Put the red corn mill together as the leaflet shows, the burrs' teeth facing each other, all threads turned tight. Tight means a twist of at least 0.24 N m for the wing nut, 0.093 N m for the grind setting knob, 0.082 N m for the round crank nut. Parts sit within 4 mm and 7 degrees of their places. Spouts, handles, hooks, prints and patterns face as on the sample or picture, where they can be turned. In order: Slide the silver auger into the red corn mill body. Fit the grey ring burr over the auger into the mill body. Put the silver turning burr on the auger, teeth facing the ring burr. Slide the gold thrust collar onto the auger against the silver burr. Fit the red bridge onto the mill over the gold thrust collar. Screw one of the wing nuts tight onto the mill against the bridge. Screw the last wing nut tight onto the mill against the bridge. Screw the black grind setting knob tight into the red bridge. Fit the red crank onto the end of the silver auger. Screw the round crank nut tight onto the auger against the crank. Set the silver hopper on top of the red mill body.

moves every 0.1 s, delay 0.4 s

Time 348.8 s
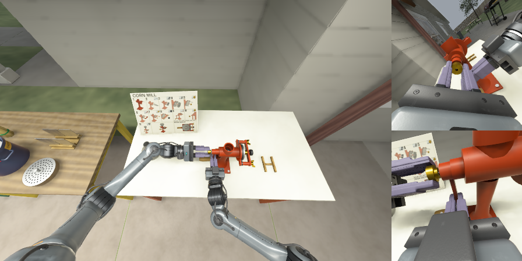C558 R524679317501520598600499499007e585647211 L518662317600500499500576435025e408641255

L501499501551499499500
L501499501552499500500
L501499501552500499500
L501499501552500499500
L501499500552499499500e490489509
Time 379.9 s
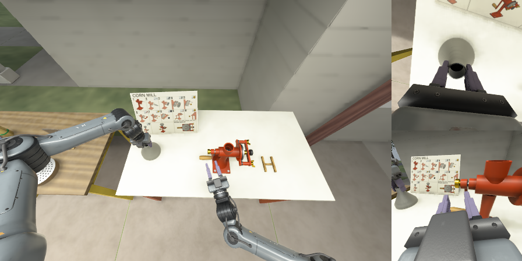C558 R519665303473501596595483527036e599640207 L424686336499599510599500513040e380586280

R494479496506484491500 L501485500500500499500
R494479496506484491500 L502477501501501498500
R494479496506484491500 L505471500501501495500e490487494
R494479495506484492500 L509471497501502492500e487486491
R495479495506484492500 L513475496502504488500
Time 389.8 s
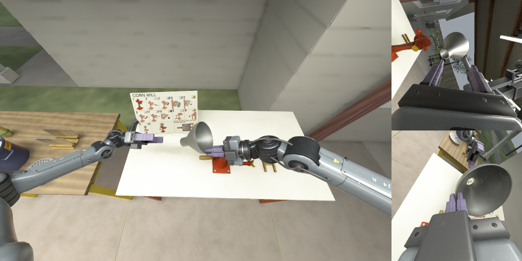C558 R513624301418554517470433568006e624574237 L460624315597477488474409468062e363595257

R526492505501495483500
R527492505500496483500e487470507
R527492505500496483500e487471506
R527491505501495483500e486473506
R527491505501495483500e485475506
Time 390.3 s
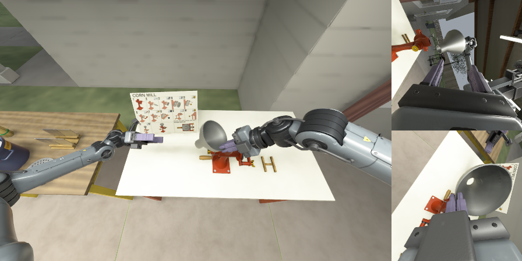C558 R527620303439579511444448565006e621559240 L460624315597477488474409468062e363596257

R527491505500496483500e484476506
R526493504500496484500e484479505
R523496505501496486500e484480504
R519501504501497489500e486482502
R513506503500497493500e490488502
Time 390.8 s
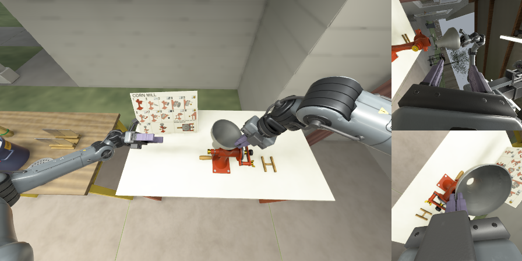C558 R542616306469595506425471559006e613543244 L460624315597477488474409468062e363596257

R507509502500498496500e495496502
R502508501e499501501
R500505500
R500501500501500501500
hold
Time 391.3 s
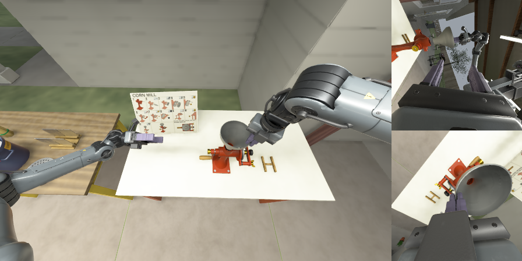C558 R553617307491599505417490554006e605533247 L460624315597477488474409468062e363595257

hold
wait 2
R499499502499500499500
R497498504498500497500
R494499506497500496500
R494499507497500495500e474490513
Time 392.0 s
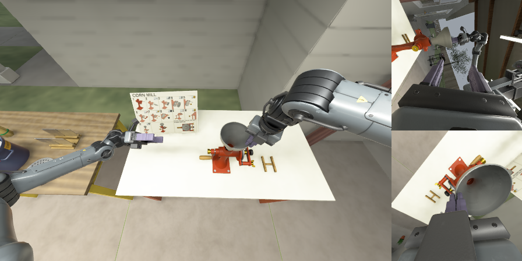C558 R553619308491599505416490554006e604533247 L460624315597477488474409468062e363595257

R496501505498500496500
R498502503
R500504501 L500500500
R500502501
R501502500502500503500
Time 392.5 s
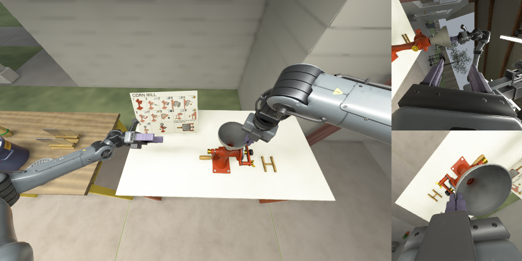C558 R551619310498600500416499554006e596531252 L460624315597477488474409468062e363595257

R502502499503500504500
R503503498503500505500
R503503498503500505500
R504503498503500505500
R503503498502500504500
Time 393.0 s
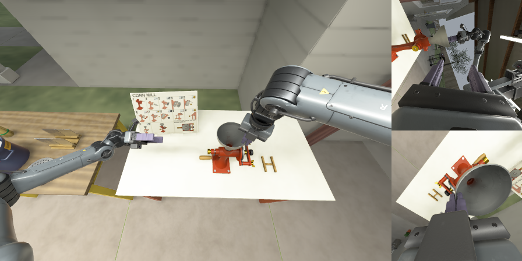C558 R551621310499600501416499554006e595531253 L459624316597477488474409468062e363595256

R502502499502500503500
R501501500
hold
hold
hold
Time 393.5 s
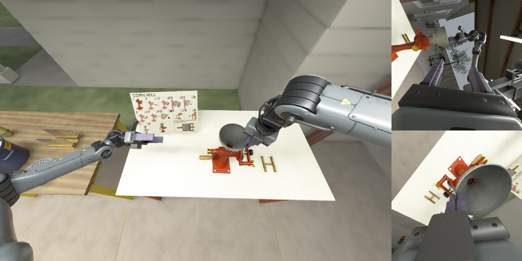C558 R553624309491600505417490554006e603534249 L460624315597477488474409468062e363595257

hold
hold
R500498501
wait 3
R500501501
R500504501
R500508500
R500509500
R500509500
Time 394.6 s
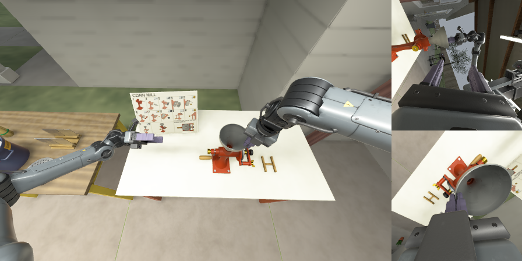C558 R553624309491599506417489554006e604535248 L460624315597477488474409468062e363595257

R499507501
R499504501
R500501501
hold
hold
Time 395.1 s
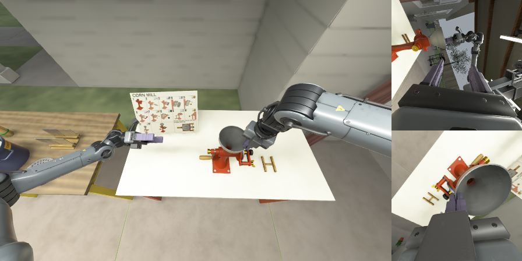C558 R553629309491599506417489554006e604537250 L460624315597477488474409468062e363595257

hold
R500501500500500500528
hold
hold
hold
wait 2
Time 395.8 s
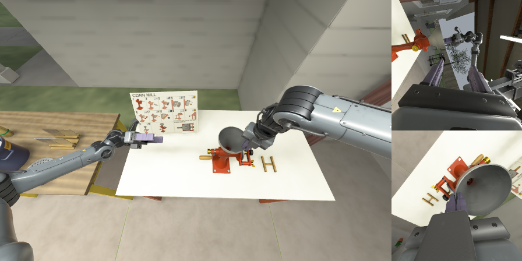C558 R553630309490599505416489554006e604538250 L460624315597477488474409468062e363595257

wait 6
R500499500
R500497501
R501492500
R501486500
R502476499
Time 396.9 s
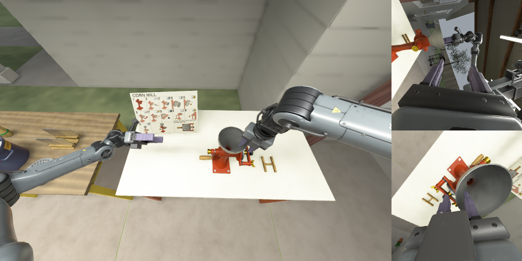C558 R553630309490599506417489554034e604538250 L460624315597477488474409468062e363595256

R503466498e500481488
R504462498e499479487
R504462498e499482488
R503469498e499486491
R502479498500500500500e499490493
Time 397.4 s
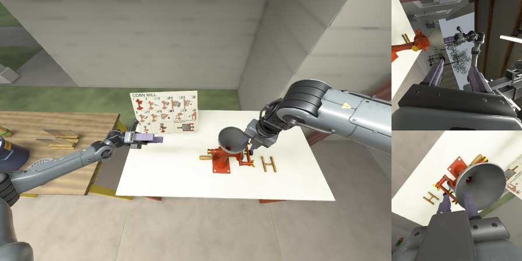C558 R553624309490599506417489554034e605535248 L459624315597477488474409468062e363595256

R501489499
hold
R500499500
hold
hold
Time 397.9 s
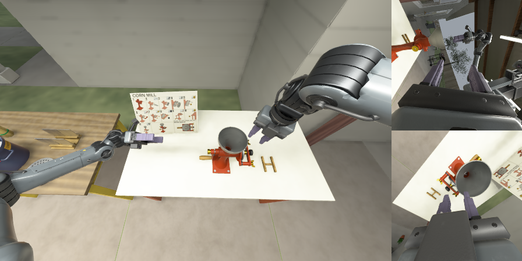C558 R555606308490599506417488554034e604527242 L460624316597477488474409468062e363596256

L503502500502499500479
L506506501504499500500
L511511501508499500500
L515515500511498501500
L519518500514496501500
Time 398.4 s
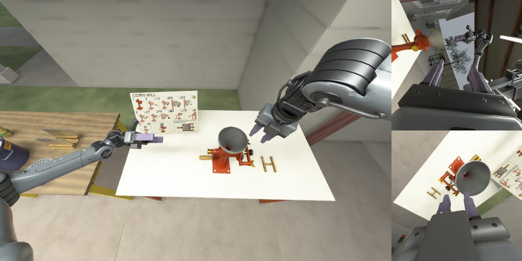C558 R555605308490599506417488554034e604526242 L460624316597477488474409467062e363595256

L521521500516496501500
L522523500517496501500
L523522501517496501500
L523522501517496501500
L523522501517496501500
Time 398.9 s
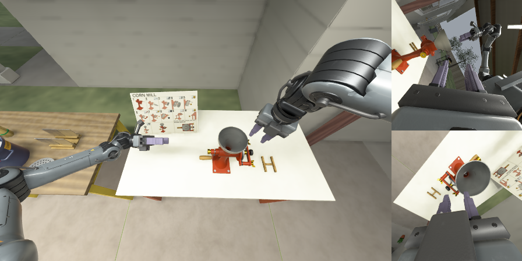C558 R555605308490599506417488554034e604526242 L467632316597480488477417449041e366598260

L522523501517496501500
L522522501517497501500
L522522501517497501500
L522523501517496501500
L522523501517496501500
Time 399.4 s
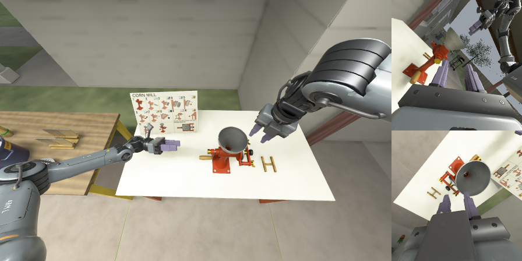C558 R555605308490599506417488554034e604526242 L480644316598485490483438423041e374602267

L522522501517496501500
L523521501517496501500
L523522501517496501500
L522523501516496501500
L522522501516496501500
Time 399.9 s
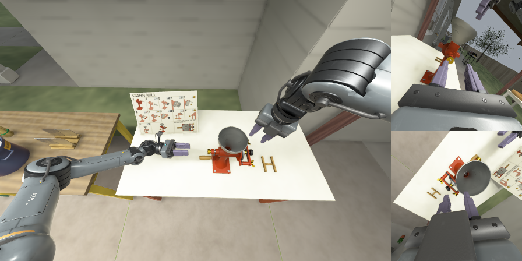C558 R555605308490599506417488554034e604526242 L492657317599490492489466407041e384608273

L520519501515496501500
L517516501513497500500
L511512501509498500500
L507507500505499501500
L503503500502499501500
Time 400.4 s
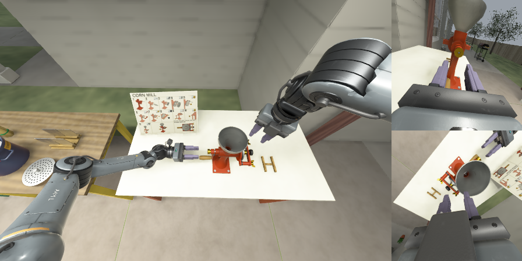C558 R555605308490599506417488554034e604526242 L505669318600493497497497400041e395615277

L500501501
L499501500500500500500
hold
L500500500
hold
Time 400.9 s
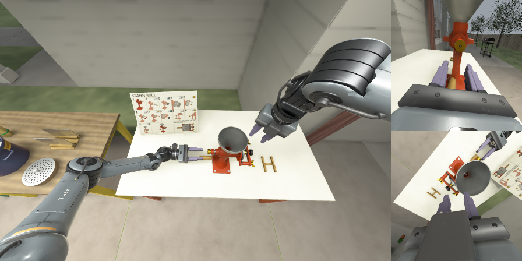C558 R555605308490599506417488554034e604526242 L509673318600494499500509400041e401619278

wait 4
L500501500
hold
hold
hold
L502500500
L506499500
L512499500e509500505
L516499499e512500505
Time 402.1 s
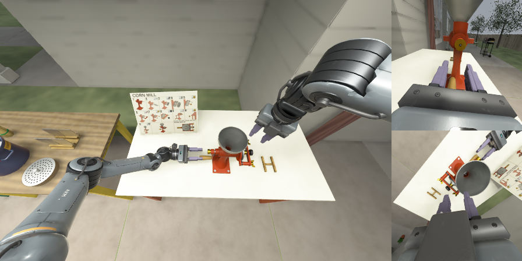C558 R555605308490599506417488554034e604526242 L509674318600494499499509400041e401619277

L519498499501500500500
L520499500
L519499500
L516499500
L512499500
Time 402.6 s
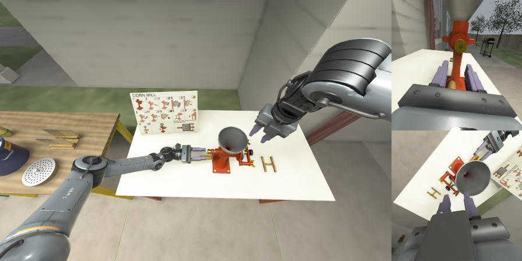C558 R555605308490599506417488554034e604526242 L515673318600494499499510400041e405620279

L509500500
L505500500
L503500500
hold
hold
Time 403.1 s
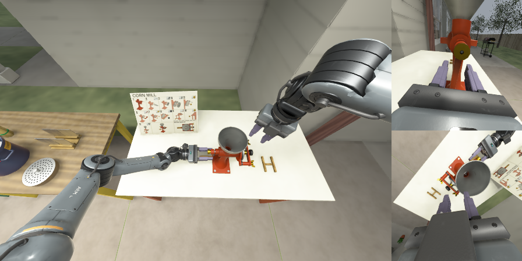C558 R555605308490599506417488554034e604526242 L523673318600494499499510401041e411621280

hold
L500500500500501500460
hold
L500500500500500500500
hold
hold
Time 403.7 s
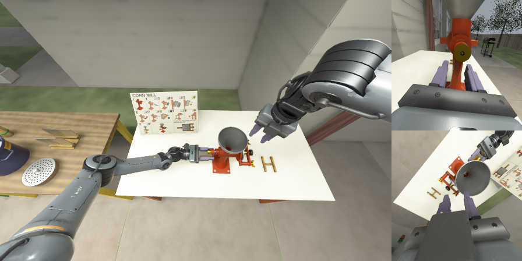C558 R555605308490599506417488554034e604526242 L525673318600494499500510401041e412621280

hold
hold
hold
hold
hold
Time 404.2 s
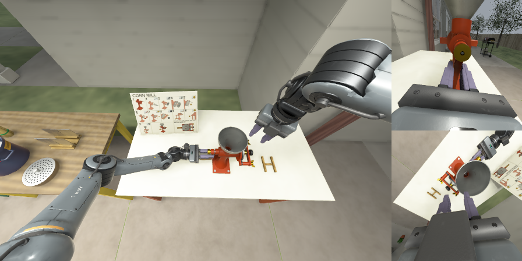C558 R555605308490599506417488554034e604526242 L525673318600494498499510401016e412621281

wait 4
L500500499499500500500
L500500498497500500500
L500500497493500500500
L500500496489500500500
L499500496489500500500
L499500497492501500500
L499500498495501500500
L500500499498500500500
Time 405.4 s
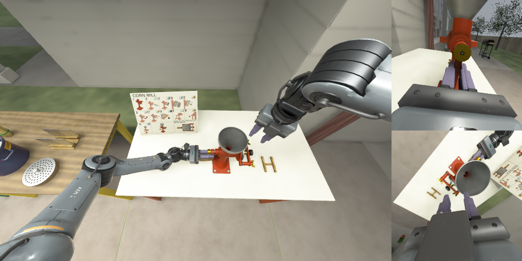C558 R555605308490599506417488554034e604526242 L525673317600494499499502400015e411622280

L500500500501500500500
L499500501503500500500
L499500502505500500500
L499500502506500499500
L499500502505500499500
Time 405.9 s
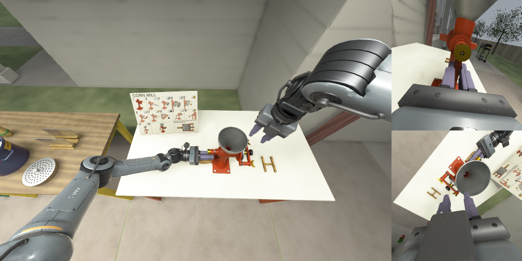C558 R555605308490599506417488554034e604526242 L524673316600495499499492400015e410622279

L499500501
hold
hold
L499500500501500500500
L499500501
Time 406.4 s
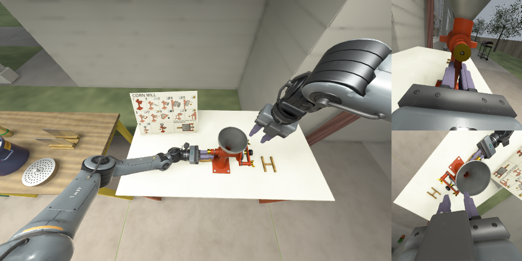C558 R555605308490599506417488554034e604526242 L524673317600494498498500400015e411622280

L499500501502500500500
hold
L499500501502500499500
hold
L499500500
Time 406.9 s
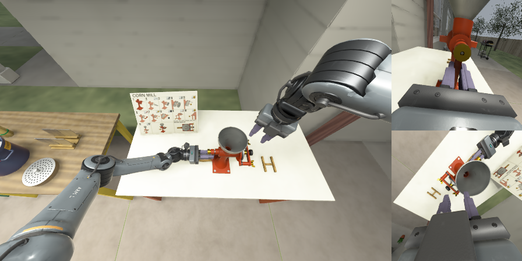C558 R555605308490599506417488554034e604526242 L524673317600495498498501400015e411621280

hold
L499500500500500500535
hold
hold
hold
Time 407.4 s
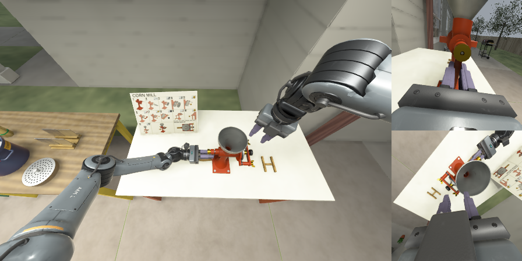C558 R555605308490599506417488554034e604526242 L524673317600495498498504400015e411621280

hold
hold
hold
hold
hold
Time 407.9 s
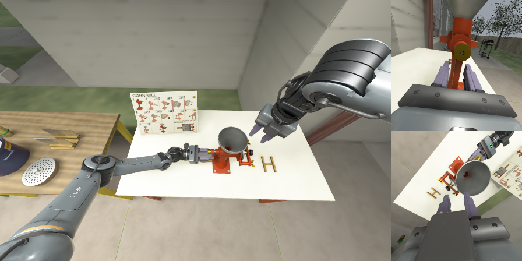C558 R555605308490599506417488554034e604526242 L524673317600495498498504400043e411621280

hold
hold
hold
hold
hold
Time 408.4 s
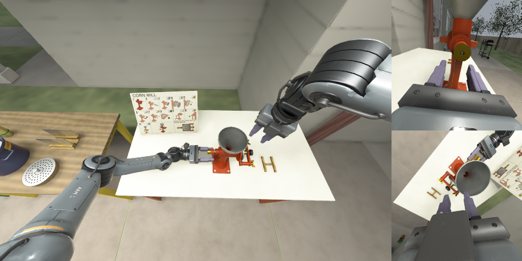C558 R555605308490599506417488554034e604526242 L524673317600495498498504400050e411621280

hold
hold
hold
L498500500
L494500500
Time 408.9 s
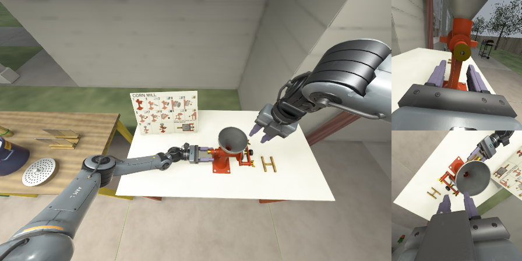C558 R555605308490599506417488554034e604526242 L524673317600495498498504400050e411621280

L487500500
L481500501
L472499501
L463496501
L457491501
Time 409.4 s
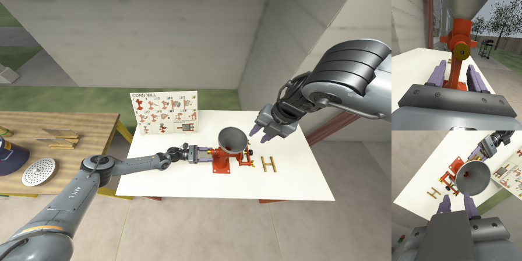C558 R555605308490599506417488554034e604526242 L522673317600495498498504400050e410621280

L455488502
L459487501
L466487500
L476489501
L486493501
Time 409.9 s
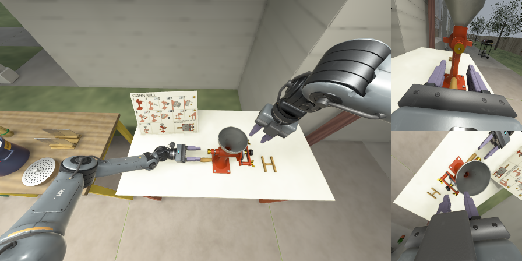C558 R555605308490599506417488554034e604526242 L504670318600495498499504400050e398617278

L494497500
hold
hold
hold
hold
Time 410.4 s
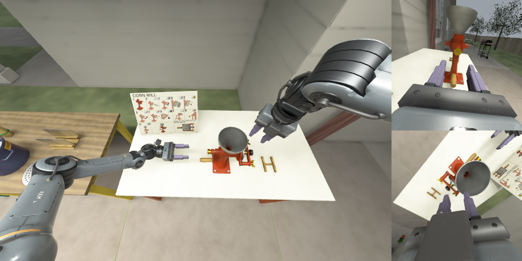C558 R555605308490599506417488554034e604526242 L490665318600495498498504400050e386610274

hold
hold
hold
hold
hold
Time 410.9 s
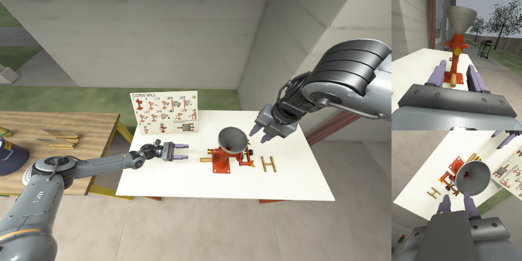C558 R555605308490599506417488554034e604526242 L490665318600495498498504400050e386610274

hold
hold
hold
hold
hold
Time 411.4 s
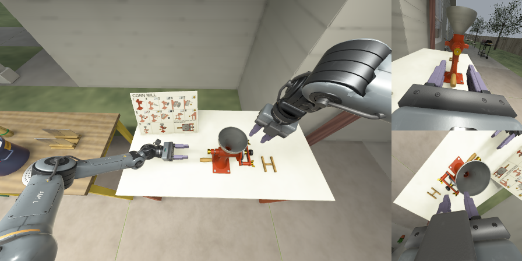C558 R555605308490599506417488554034e604526242 L490665318600495498498504400050e386610274

done
